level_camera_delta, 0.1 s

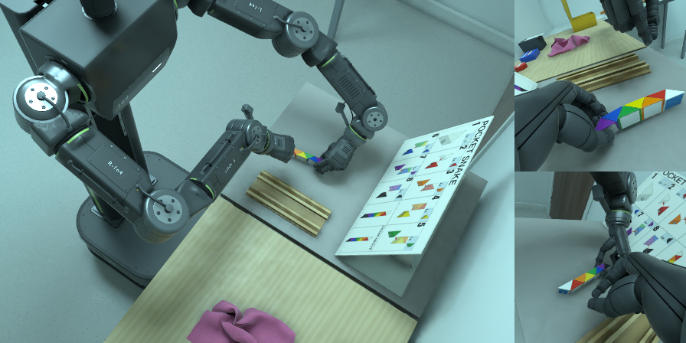R 122 1201 700, 0 97 25, 100 0 2, 0, tips 13 32 105, 14 46 106, 5 37 62, -8 34 56, -18 33 50. L 241 1273 704, -41 90 12, 40 6 91, 11, tips 13 -27 104, 19 -51 105, 5 -51 105, -8 -36 47, -18 -35 43. Base. Camera 1292, 5 88 47, 100 -5 0

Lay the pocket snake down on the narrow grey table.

R501501504500500500501t500500500i500500500m500500501r500500500l500500500 L500502500500500500489t501483494i499508497m499508496r500501501l501501501 B500500500
